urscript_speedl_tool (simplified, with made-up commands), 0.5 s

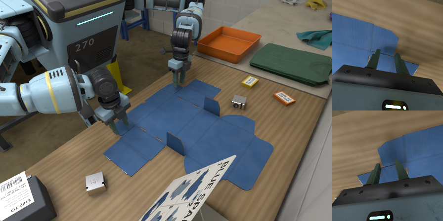R -189 563 533, 6 100 6, 64 -8 76, 40. L 38 562 802, -6 100 -8, 63 10 77, 40. Base. Camera 595, -2 68 74, 100 4 0

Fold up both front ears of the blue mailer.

right: speedl(in_tool([0.014, -0.009, 0.039, 0.01, 0.00, 0.00]), a=5)
right: rq_move(162)
left: speedl(in_tool([0.015, 0.009, 0.037, -0.02, -0.01, 0.01]), a=5)
left: rq_move(162)
set_base([0.000, 0.000, 0.000])
